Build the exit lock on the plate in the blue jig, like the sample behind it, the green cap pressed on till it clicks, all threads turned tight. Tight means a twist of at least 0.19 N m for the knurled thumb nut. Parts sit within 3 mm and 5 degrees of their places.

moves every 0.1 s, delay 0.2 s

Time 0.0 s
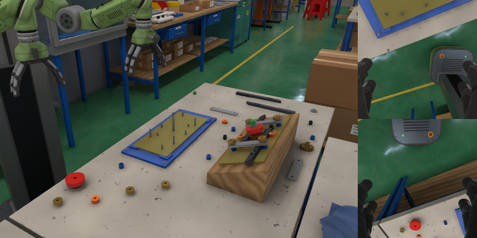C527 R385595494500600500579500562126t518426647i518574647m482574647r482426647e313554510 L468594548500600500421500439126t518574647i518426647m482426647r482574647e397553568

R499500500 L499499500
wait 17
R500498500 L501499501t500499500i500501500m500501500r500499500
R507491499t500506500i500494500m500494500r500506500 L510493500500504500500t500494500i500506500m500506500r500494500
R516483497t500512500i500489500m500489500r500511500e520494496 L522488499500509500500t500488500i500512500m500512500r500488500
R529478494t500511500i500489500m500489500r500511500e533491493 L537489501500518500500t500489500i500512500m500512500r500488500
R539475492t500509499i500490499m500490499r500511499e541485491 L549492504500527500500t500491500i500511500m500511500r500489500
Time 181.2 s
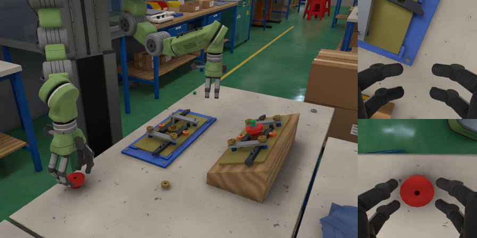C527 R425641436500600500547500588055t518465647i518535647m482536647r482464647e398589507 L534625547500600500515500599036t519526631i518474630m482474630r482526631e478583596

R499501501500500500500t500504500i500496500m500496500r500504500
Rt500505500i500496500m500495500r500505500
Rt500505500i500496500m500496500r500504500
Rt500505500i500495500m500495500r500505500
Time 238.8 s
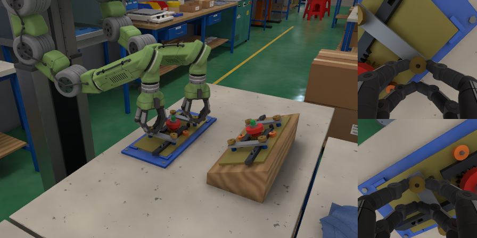C527 R476636496500600500591500542017t518483646i518517646m482505642r482495642e406597516 L516636517500600500600500505018t518517647i518483646m482494644r482505644e462581572

R490500502500560500500t500518493i500475489m500485492r500515492e492498502 L491500506500559500500t500491496i500513495m500509496r500492496e496510504
R491500504500560500500t500506498i500491497m500495498r500505498e496499501 L493500508500559500500t500497499i500504499m500503499r500497499e497510504
R492500506500555500500t500499500i500501500m500501500r500499500 L495499508500555500500t500501500i500499500m500499500r500501500
R495500504500534500500t500499500m500501500r500499500 L497499505500534500500t500501500m500499500r500501500
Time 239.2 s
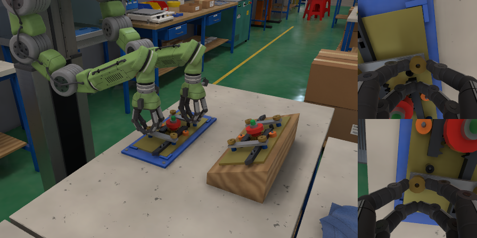C527 R472636496500600500590500455018t518483646i518517646m482505642r482495642e402597516 L512636519500600500567500426019t519518647i518483646m482494644r482505644e460586573

R498500502500512500500t500498500i500501500m500501500r500499500 L499500502500512501500t500501500i500498500m500498500r500502500
Rt500497500i500501500m500502500r500498500 Lt500502500i500498500m500498500r500502500
Rt500495500i500504500m500507501r500493501 Lt500505500i500494500m500492500r500508500
Rt500495500i500505500m500512502r500488502 Lt500506500i500493500m500487501r500514501
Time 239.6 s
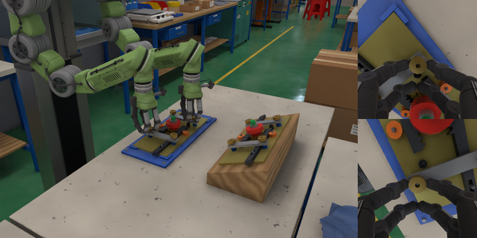C527 R471636497500600500564500423023t518481646i518520646m482508643r482493643e400598517 L512636520500600500531500405023t519520647i518481646m482492645r482507644e459589575

Rt500498500i500503500m500513503r500487503 Lt500503500i500495501m500487502r500514502
R499499500500498500500m500510503r500490503 L499499501500498499500i500499501
R502499498499480500500t500500501m500506502r500494502 L500499498500480499500t500499500i500501500m500495501r500505501
R505498496499457500500r500497501 L502498495500457500500
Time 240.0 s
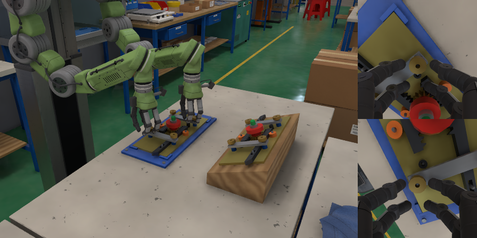C527 R471636497500600500564500423031t518476646i518524646m482519645r482481645e400598517 L512636520500600500531500405035t519525647i518475647m482480646r482520646e459589575

R507498497500444500500m500502500 L505498494500444500500
R508499498500441500500r500499500 L507499494500441500500r500501500
R508499500500441500500m500501500r500499500 L507499496500441500500
R508499502500441500500 L508499499500441500500
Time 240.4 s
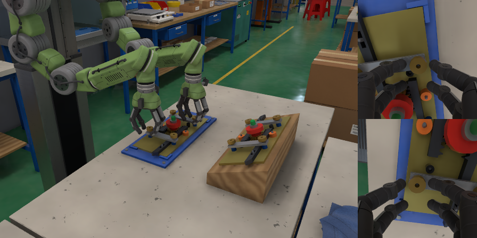C527 R473635496500600500597500478031t518476647i518524646m482523646r482477646e402595516 L513636518500600500582500443032t519524647i518476646m482476646r482523646e460586573

R507499504500441500500 L508499501500441500500e506493498
R506499506500441500500 L508498503500441499500e506496499
R505499507500441499500 L507498504500441499500
R504500508500441499500 L506500506499441500500
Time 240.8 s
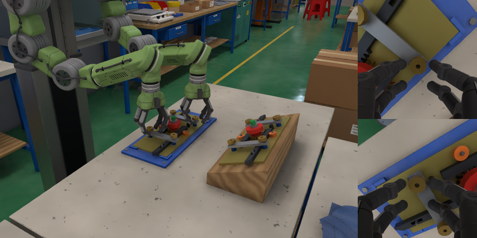C527 R477635496499600500579500562031t518476647i518524646m482524646r482476646e404591516 L517635517500600500596500528032t519524647i518476646m482476646r482524646e463581572

R502499509500442500500 L504500508499441500500
R500499509500441500500 L503499509500441500500
R498499509500441500500 L501499509500441500500
R496499509500441500500 L499499510500441500500
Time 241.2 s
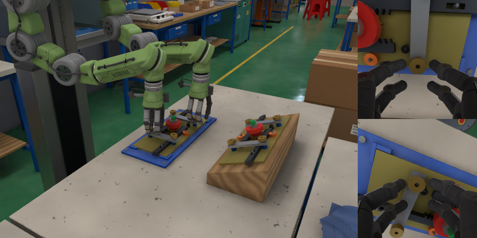C527 R479635500500600500502500600031t518476647i518524646m482524646r482476646e405587517 L520636520500600500538500592032t519524647i518476646m482476646r482524646e464579573

R494499508500441500500 L497499510500441500500
R492499507500441499500 L496499509500441500500
R491500505500441499500 L494499507500441500500
R491500503500441500500 L492500506500441500500
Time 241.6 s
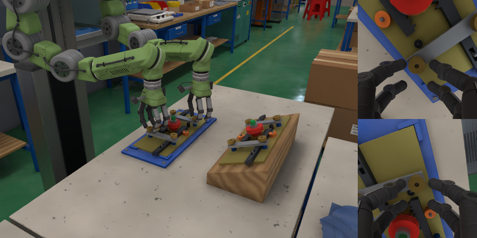C527 R477635503500600500423500564031t518476647i518524646m482524646r482476646e403584518 L520635524500600500452500588032t519524647i518476646m482476646r482524646e462577576

R491499501500441500500 L491500504500441500500
R491499499500441500500e496497500 L491499502500441500500e495497503
R491500497500441500500 L490499500500441500500
R491500496500441500500 L490500499500441500500
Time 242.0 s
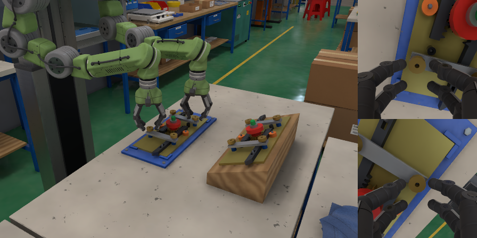C527 R474635504500600500402500480031t518476647i518524646m482524646r482476646e398581519 L517635526500600500402500518032t519524647i518476646m482476646r482524646e460574578

R492499494500441500500e496496499 L491499497500441500500e498496500
R494499493500441500500t500503499i500499500m500499500r500501500e498501499 L492499496500441500500t500498500i500501500m500501500r500499500
R497500492500441500500t500506499i500494500m500493500r500507500 L494500494500441500500t500494500i500507500m500507500r500493500
R499500491499443500500t500506500i500490500m500490500r500510500e502499498 L495500493500443500500i500510500m500510500r500490500
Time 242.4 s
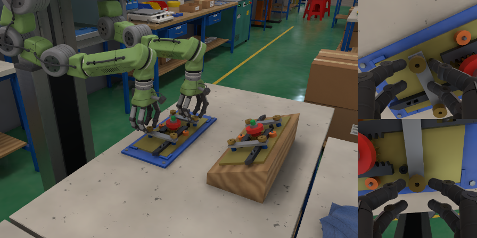C527 R470635502500600500454500411031t518476647i518524646m482524646r482476646e395580519 L513635525500600500424500435032t519524647i518476646m482476646r482524646e457572579

R499500494500461500500i500496500m500496500r500505500e502501498 L497500495500461500500t500494500i500505500m500505500r500496500e501496497
R499499498500484500500t500499500i500501500m500495500r500505500 L499499498500484500500i500505500m500505500r500495500
R499500501t500507497i500490497m500492497r500508497 Lt500492497i500510496m500508497r500492497
Rt500516493i500477490m500479490r500521490 Lt500484493i500523490m500521491r500479491
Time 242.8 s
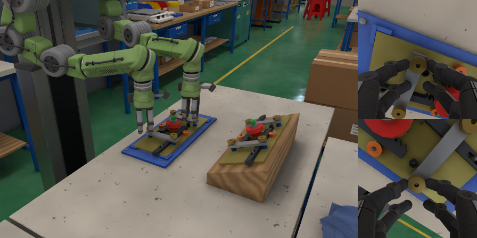C527 R470636499500600500520500402022t518481647i518519647m482517646r482484647e395580519 L512636523500600500482500402022t518519647i518481647m482484647r482517646e457569577

R499499501500502500500t500524489i500466483m500471483r500529483 L499500501500502500500t500478490i500530484m500526486r500474486
R499499504500520500500m500477486r500523486 L500499504500520500500t500480491i500528486m500518490r500482490e500500501
R500499507500544500500t500523490i500467483m500480489r500520489e501503500 L502499507500544500500i500529487m500516492r500484492e500503503
R501499509500556500500t500523489 L504499508500556500500t500481492i500527488m500515493r500486493
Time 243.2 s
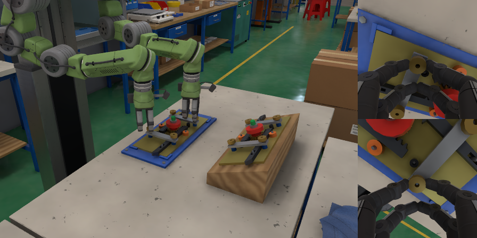C527 R470636499500600500516500401018t518483646i518517646m482505641r482495641e395580519 L512636523500600500478500402018t518517646i518483646m482495642r482505642e457569577

R503499509500559500500 L505499507500559500500m500514493
R505500508500559500500 L507499505500559500500t500482492i500526488r500486493
R506499507500559500500 L508499504500559500500t500483493i500525489m500513494r500487494
R507499505499559499500t501522490i500468484m500481490r500519489 L508499502500559500500m500512494r500488494
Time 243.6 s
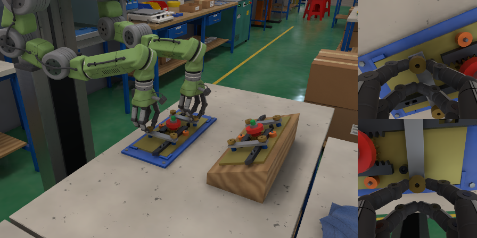C527 R471636503500600500438500422017t518483646i518517646m482505642r482495642e396582519 L514636526500600500413500450018t519517646i518483646m482495643r482506642e457571579

R508499503499559500500 L508499500500560500500i500524489
R508499501500559500500e508503499 L507499497500560500500t499484494i500524490m500511495r500489495e508508495
R508499499500559499500 L506499496500559500500i500523490
R507499497500560499500t500520491i500469485m500482490r500518490 L505499494500559500500m500510495
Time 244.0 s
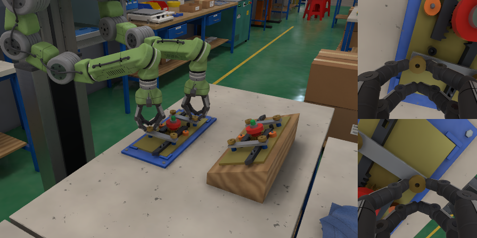C527 R474636504499600500400499499017t518484646i518517646m482505642r482495642e399587519 L518636526500600500407500536018t519517646i518483646m482495643r482506643e460574578

R506499495500560500500i500470485 L504499493500559500500t500486494i500522490r500490495
R505499494500559500500m500483491r500517491 L502499492500559500500i500521491m500508496r500492496
R504499493500559500500 L500499492500560500500t500487495i500520492r500492497
R501499492500559500500t500520491 L497499492500560500500m500507497r500493497
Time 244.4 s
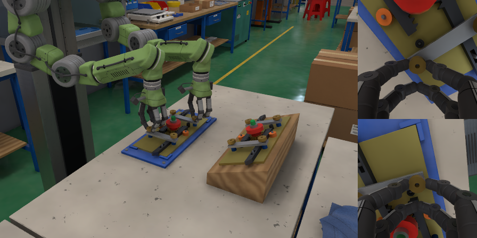C527 R478636503500600500437500577018t518483646i518517646m482505642r482495642e403589518 L520636523500600500469500595018t518517647i518483647m482495643r482506643e463577575

R499499492500559500500 L496499492500559500500
R497499492500559500500 L494499493500559500500t500487495i500519493r500493497
R496499492500559500500 L492499494500559500500
R494499493499559500500 L491499496500559500500t500488495i500518493m500506497r500494497
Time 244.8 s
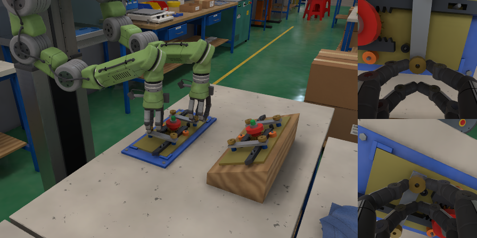C527 R479636499500600500520500598018t518483646i518517646m482505642r482495642e406592517 L520636519500600500555500584018t518517647i518483647m482494643r482506643e464578573

R492499495499559500500 L490499498500559500500
R491499496500559500500 L490499500500559500500i500517493m500505497
R491499498500559500500e496503499 L490499502500559500500i500518493m500506497
R490499500500559500500e494499501 L490499504500559500500
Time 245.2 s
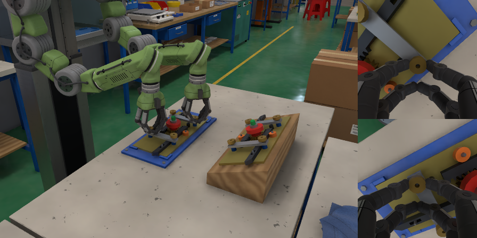C527 R476636496500600500589500546018t518483646i518517646m482505642r482495642e405596516 L516636517500600500600500510019t518517647i518483647m482494643r482506643e462581572

R490499502500559500500t501517493i500475489m500486493r500514493e493498501 L491499505500559500500t500489496i500516494
R491499504500559500500t500507497i500489496m500494497r500506497e493499502 L492499507500559500500t500495498i500507498m500502499r500498499
R492499505500557500500t500499500i500500501m500501500r500499500 L494499508500557500500t500501500i500499500m500499500r500501500
R495499504500539500500i500501500 L496499506501539500500r500501500
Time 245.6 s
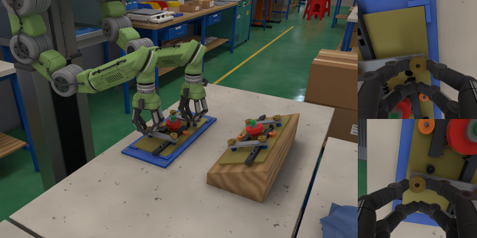C527 R472636496500600500592500460018t518483646i518517646m482505642r482495642e402597516 L513636519500600500570500429019t518518647i518483647m482494643r482506643e460585574

R498499502500516500500t500499500i500501500m500501500r500499500 L498499502501516500500t500501500i500498500m500498500r500502500
Rt500498500i500502499m500502500r500498500 Lt500501500i500497500m500498500r500502500
Rt500496499i500504499m500505500r500495500 Lt500504500i500495500m500495501r500505501
Rt500494500i500505500m500512502r500488502 Lt500505500i500494500m500488502r500512502
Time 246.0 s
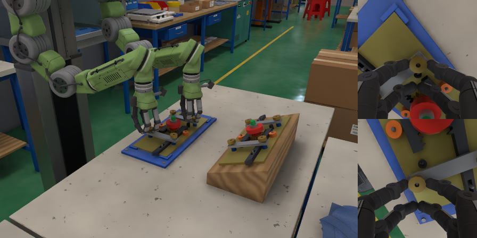C527 R471636497500600500564500423022t518481646i518519647m482507643r482493643e401598517 L511636520500600500531500405023t518520647i518481647m482492643r482508643e458588575

Rt500496500m500513503r500487503 L500499501t500503500i500496500m500487503r500512503
Rt500499501m500511503r500489503 Lt500501499m500489502r500511502
R499499501500498500500 L499499501499498500500
R501499499500480500500m500504501r500496501 L500499498499480500500
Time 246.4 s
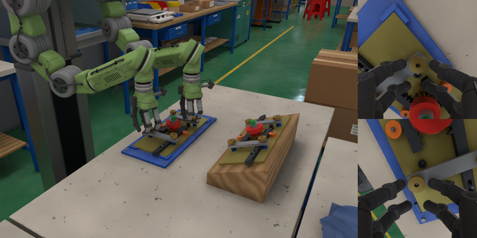C527 R471636497500600500564500423032t518476646i518524646m482519645r482481645e401598517 L512636520500600500531500405033t518524647i518476647m482481646r482519645e459588575

R504498497500457500500 L503498495500457500500e505494494
R507498496500444500500 L505498494500444500500m500499500e507494493
R508499497500441500500 L506499495500441500500
R508500500500441500500 L507500497500441500500
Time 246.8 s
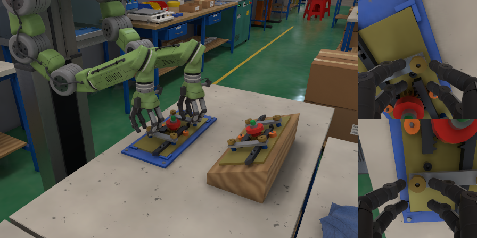C527 R472635496500600500590500456032t518476647i518524647m482523646r482477646e401596517 L513635519500600500567500426033t518524646i518476647m482477646r482523646e459587574

R508499502500441500500 L508498498500441499500
R507499504500441499500 L508498501500441499500
R506499506500441499500 L508499503500441500500
R505499508500441500500 L507500505500441500500
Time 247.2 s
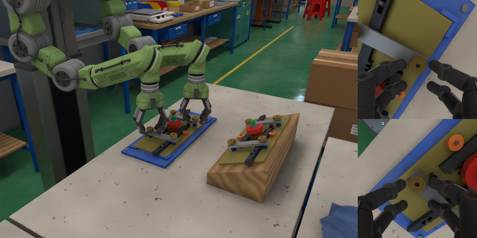C527 R476635496500600500590500543032t518476647i518524647m482524646r482476646e404592516 L516635517500600500600500506033t518524646i518476647m482476646r482523646e462583572

R504499508500441500500 L506499506500441500500
R502499509500441500500 L505499508500441500500
R500499510500441500500 L503499508499441499500
R498500509500441500500 L501499509500441499500
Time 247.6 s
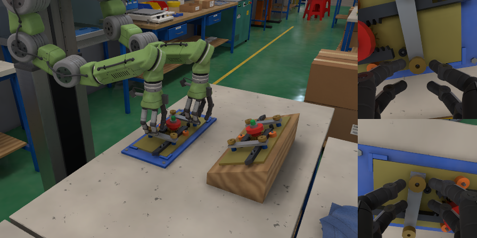C527 R479635499500600500523500597032t518476647i518524647m482524646r482476646e405588517 L519636519500600500558500582033t518524646i518476647m482476646r482523646e464579572

R496499509500441499500 L499499510500441500500
R494499508500441500500e496498502 L497499509500441500500e497498506
R492499506500441500500 L495500509500441500500
R491500505500441500500 L494500508500441500500
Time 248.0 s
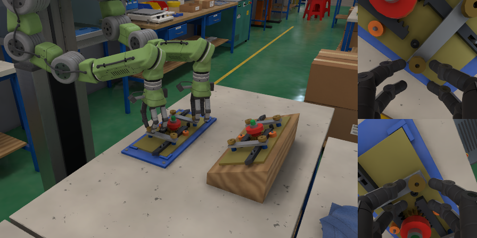C527 R478635503500600500439500579032t518476647i518524647m482524646r482476646e403586518 L520635523500600500473500596033t518524646i518476647m482476646r482523646e463576575

R491500503500441500500 L493499506500441500500
R490499501500441500500 L491499504500441500500
R490499499500441500500 L490499502500441500500
R491500497500441500500 L490499501500441500500
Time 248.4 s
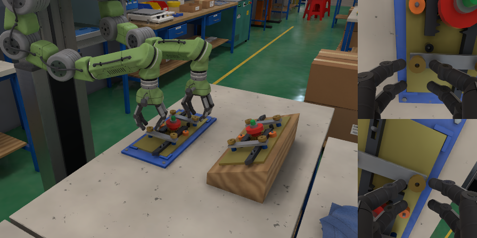C527 R474635504500600500400500502032t518476647i518524647m482524646r482476646e400584519 L518635526500600500408500539033t518524646i518476647m482476646r482523646e461575577

R492500496500441500500e497497500 L490499499500441500500e495496501
R493499494500441500500e496495499 L491499497500441500500e498501500
R494499493500441500500t501502500i500498500m500499500r500501500 L492500495500441500500t500499500i500503499m500501500
R496500492500441500500t501505500i500493500m500494500r500507500 L494500493500441500500t500493500i500506499m500506500r500494500
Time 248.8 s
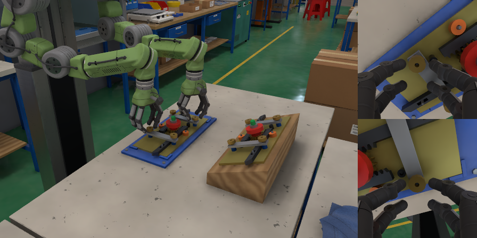C527 R471636503500600500435500424032t518476647i518524647m482524646r482476646e396581520 L514635526500600500412500453033t518524646i518476647m482476646r482523646e458572579

R498501492500443500500t500505500i500490500m500490500r500510500e502501498 L495501493500442500500t500490501i500506500m500510501r500491501
R499500495500461500500t500505500i500495500m500496500r500504500e503507498 L497499495500461499500t500496500m500504500r500494500e501490496
R500499498500485500500t500505500i500500499m500496500r500505500e502505499 L499499499500485500500i500504500m500505500r500496500
R500499500500497500500t500504499i500494498m500497499r500504499 L499499501500497500500t500492497i500510497m500509497r500492497
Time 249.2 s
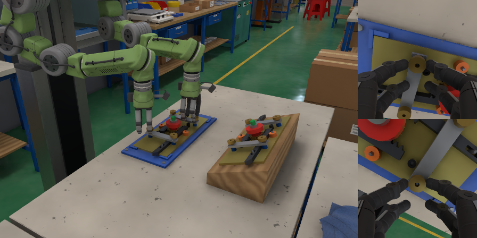C527 R470636499500600500514500401022t519481647i518519647m482518646r482483646e395579519 L511636523500600500476500403022t518518647i518480647m482482647r482518647e457570578

Rt500512495i500481493m500484494r500516494 Lt500483493i500522491m500521491r500480491
R499499501500502500500t500514494i500477491m500482492r500518492 L499499501500502500500t500475488i500531483m500529483r500471484
R499500504500520500500t500510496i500483494m500491496r500509496 L501500504500520500500i500531484m500523487r500477487
R499500507500543500500t500509496i500485495m500498499r500502499 L502499507500543500500t500477489i500530485m500518490r500482490
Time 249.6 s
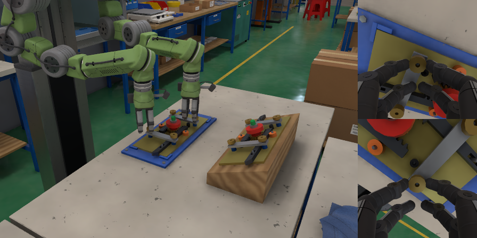C527 R470636499500600500520500402019t519482647i518518646m482509643r482492644e396580519 L511636523500600500482500402019t518517646i518482646m482494643r482506642e457568577

R501499509499556500500t500511495i500483494m500496498r500504498 L504499508500556500500t500478490i500529486m500517491r500483491
R503500510500559500500t500513495i500481493m500493497r500507497 L506499507500559500500
R505500508500559500500t500516493i500478490m500490495r500510495 L507499506500559500500t500479491i500528487r500484492
R506499507500559500500t500517492i500474488m500487493r500513493 L508499504500559500500m500516492
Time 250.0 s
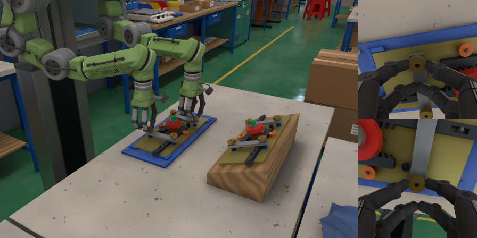C527 R470636502500600500457500410019t518482646i518517646m482507642r482494643e396583519 L513636525500600500427500432018t519516646i518483646m482495642r482505642e457570578

R507499505500559500500t500519491i500472486m500485492r500515492e505504500 L508499501500559500500e507510498
R508499503500559499500t500520491i500470485m500483491r500516491 L508499499500559500500t500480491i500527487m500515492r500485492
R508499501500559500500t500521491r500517491 L508499497500559500500t500481492i500526488m500514493r500486493
R508499499500560500500r500517490 L507499495500560500500t500482492i500525488m500513493r500487493
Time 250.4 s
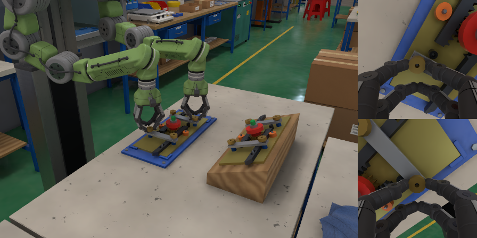C527 R473636504500600500403500476018t518483646i518517646m482506642r482495642e398586519 L516636526500600500401500514018t519516646i518482646m482495642r482506642e459574578

R508499497500559500500i500470485 L505499494500559500500t500482493i500524489r500488494
R507499496500559500500 L504499493500559500500m500512494
R505499494500559499500t501519491i500470485r500516491 L501499492500559500500t500483493i500523490
R503499493499559499500i500471486m500484492 L499499491500559500500m500511495r500489495
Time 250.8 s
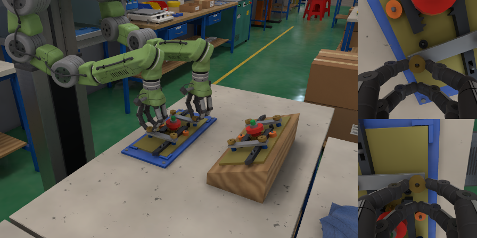C527 R477636503500600500421499561017t518483646i518517646m482506642r482495642e403589519 L520636524500600500449500586018t519516646i518482646m482495642r482506642e462576576

R502499492500559500500 L497499491500560500500t500484493i500522491m500510495r500490495
R500499491500559500500 L495499492500560500500i500521492r500491496
R497498492500559500500 L493499493500559501500t500485494i500520492m500509496
R495499492500559500500i499472486m500485492r500515492 L492499494500559501500
